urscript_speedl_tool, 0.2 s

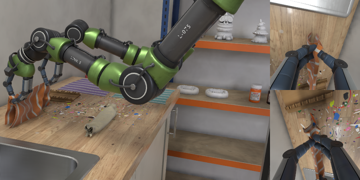R -323 307 1181, -24 97 7, 93 25 -29, 0, tips 0 -8 146, 12 3 148, -12 4 147. L -381 323 994, -23 97 8, -93 -25 26, 0, tips 0 8 146, 12 -4 146, -12 -4 147. Base. Camera 1330, 1 27 96, 100 -5 0

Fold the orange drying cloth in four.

speedl(in_tool([0.000, 0.075, 0.034, 0.21, 0.01, 0.00]), a=5) # right
rq_move(255) # right
set_thumb([0.000, 0.000, 0.000]) # right
set_index([0.000, 0.000, 0.000]) # right
set_middle([0.000, 0.000, 0.000]) # right
speedl(in_tool([0.004, -0.066, 0.029, -0.23, 0.00, 0.00]), a=5) # left
rq_move(255) # left
set_thumb([0.000, 0.000, 0.000]) # left
set_index([0.000, 0.000, 0.000]) # left
set_middle([0.000, 0.000, 0.000]) # left
set_base([0.000, 0.000, 0.00])
